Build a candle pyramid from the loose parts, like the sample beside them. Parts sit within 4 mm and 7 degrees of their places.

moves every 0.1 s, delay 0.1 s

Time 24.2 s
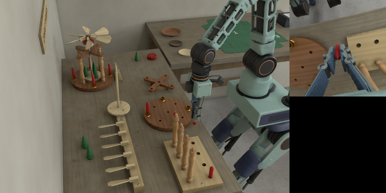C535 R549697504499600499527499404013e606572541

R476498558
R471498555501500500500
R467498554
R465499553
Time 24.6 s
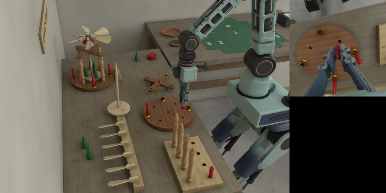C535 R538696529500600499527499404013e606571545

R465499552
R466502550
R470506545
R480513530e477508511
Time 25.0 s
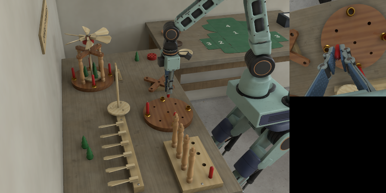C535 R523696551500600499527499404013e595574549

R489517515
R496512505
hold
hold
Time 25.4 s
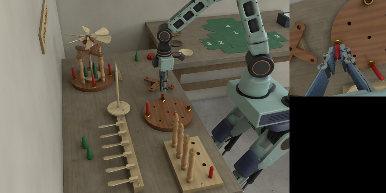C535 R519701557500600500527500404013e588577553

hold
hold
R499502500
R499503500
R499505500
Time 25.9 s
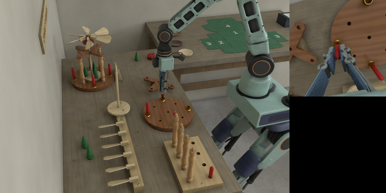C535 R519702557500600500527500404013e587577552

R500506500
R501506500
R501505500
R500505500
